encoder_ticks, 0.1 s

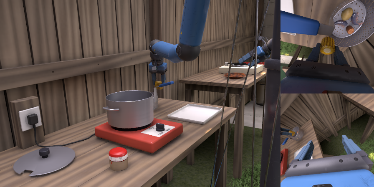R joints 38 -11 111 52 -80 133, 463 -296 233, 70 44 -57, 30 -90 -32, 94. L joints 4 12 86 10 -82 -48, 574 213 153, 29 -15 -94, 68 73 10, 45. Torso joints 800. Base. Camera -745 715 423, 94 -27 -23, -29 -96 -6
2481,1928,3308,2637,1136,3559,94,2095,2183,3028,2160,1121,1503,45,800,0,0,2048

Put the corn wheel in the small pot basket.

2482,1928,3308,2637,1136,3558,94,2154,2282,2896,2207,1090,1386,43,800,0,0,2048
